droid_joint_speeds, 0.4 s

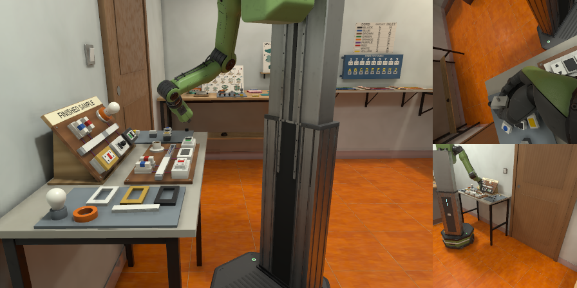R joints -23 30 95 -112 -88, 112 -474 941, -37 -90 -23, -49 40 -78, 17, tips 14 32 124, 24 64 125, 7 64 125, -11 43 55. Torso joints 910. Base. Camera 802 743 1200, -56 -78 -28, -81 59 -1

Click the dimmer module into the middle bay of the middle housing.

[-0.11, 0.09, -0.06, 0.00, -1.09, 0.98, 0.002, 0.000, 0.000, 0.000, 0.000, 0.000, -0.001, -0.001, -0.003, 0.000, 0.000, 0.000, 0.000, 0.000, 0.000, 0.000]
